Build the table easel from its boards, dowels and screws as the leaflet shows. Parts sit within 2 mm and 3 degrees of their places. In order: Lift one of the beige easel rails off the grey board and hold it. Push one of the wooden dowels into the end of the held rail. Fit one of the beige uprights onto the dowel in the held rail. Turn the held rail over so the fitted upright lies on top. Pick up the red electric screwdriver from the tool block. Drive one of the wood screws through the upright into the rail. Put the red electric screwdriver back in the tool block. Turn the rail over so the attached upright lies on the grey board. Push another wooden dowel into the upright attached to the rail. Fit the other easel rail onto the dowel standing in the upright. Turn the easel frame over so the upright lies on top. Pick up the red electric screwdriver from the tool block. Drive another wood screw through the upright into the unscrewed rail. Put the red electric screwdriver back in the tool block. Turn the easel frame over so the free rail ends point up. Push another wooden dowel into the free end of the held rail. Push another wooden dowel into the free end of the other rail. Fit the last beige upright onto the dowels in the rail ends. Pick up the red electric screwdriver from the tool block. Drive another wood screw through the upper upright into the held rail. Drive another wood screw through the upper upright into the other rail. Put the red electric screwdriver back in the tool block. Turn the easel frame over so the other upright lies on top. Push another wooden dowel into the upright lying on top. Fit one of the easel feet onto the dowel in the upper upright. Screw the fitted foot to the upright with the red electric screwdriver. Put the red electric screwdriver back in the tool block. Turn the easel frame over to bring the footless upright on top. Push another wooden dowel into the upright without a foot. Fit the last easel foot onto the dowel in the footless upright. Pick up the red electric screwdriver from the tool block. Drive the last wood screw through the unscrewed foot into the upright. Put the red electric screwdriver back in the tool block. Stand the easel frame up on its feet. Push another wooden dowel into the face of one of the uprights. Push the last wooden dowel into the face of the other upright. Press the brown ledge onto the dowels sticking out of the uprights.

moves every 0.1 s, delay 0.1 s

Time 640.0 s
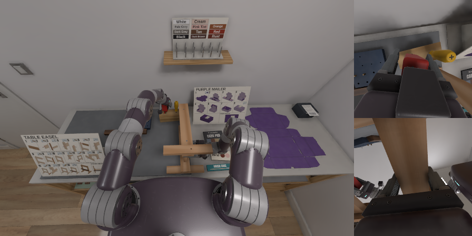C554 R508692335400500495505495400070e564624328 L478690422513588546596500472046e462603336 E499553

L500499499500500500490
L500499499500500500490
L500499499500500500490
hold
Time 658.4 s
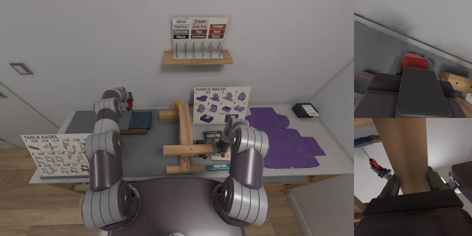C554 R508692335400500495505495400070e564624327 L409683426486582555597500525046e432602334 E499553

hold
hold
hold
hold
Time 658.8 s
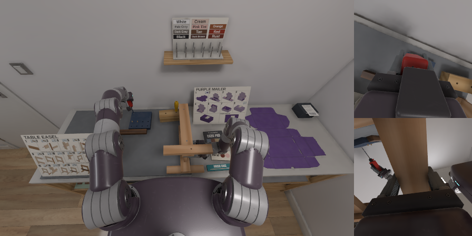C554 R508692335400500495505495400070e564624327 L409683426486582555597500525046e432602334 E499553

L500500499
L499500499
L499499498
L500499496
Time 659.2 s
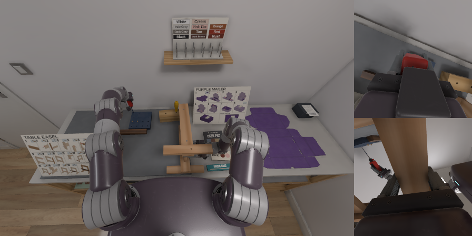C554 R508692335400500495505495400070e564624328 L409683426486582555597500525046e432602334 E499553

L501500496
L503500498
L503499500
L502499501
